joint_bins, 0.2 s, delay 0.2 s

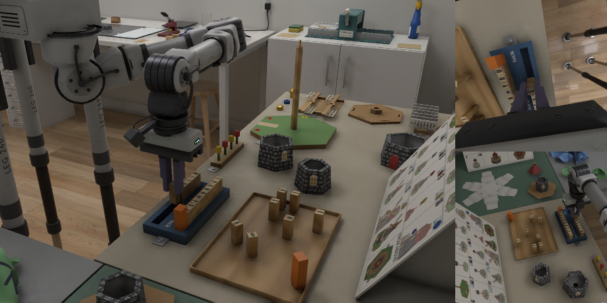R joints -52 99 81 136 77 90 4, 555 -97 65, 0 0 -100, -100 -3 0, 15. Torso joints 518. Camera 987 -705 495, -41 80 -43, 89 46 0

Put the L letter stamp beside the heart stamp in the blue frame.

128 126 132 129 132 126 128 0 128
